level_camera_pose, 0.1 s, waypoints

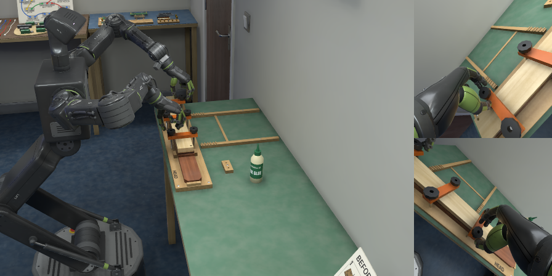R -141 795 1527, 0 100 0, 94 0 34, 38, tips 15 20 124, 24 73 125, 6 73 126, -10 40 66, -21 39 60. L -117 814 1858, 0 100 1, -99 -1 11, 37, tips 15 -20 125, 24 -73 126, 6 -73 125, -10 -41 66, -21 -39 60. Base. Camera 916, 0 48 87, 100 0 0
R465699632500600500594500534038t500500500i500500500m500500500r500500500l500500500 L471703714500600501401499511037t500500500i500500500m500500500r500500500l500500500 B500500500

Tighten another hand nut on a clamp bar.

R465699632500600500594500534037m500499499l500500499 L471703715499600500401499488037t501501500i500499500m500501500r500500499 B500501500
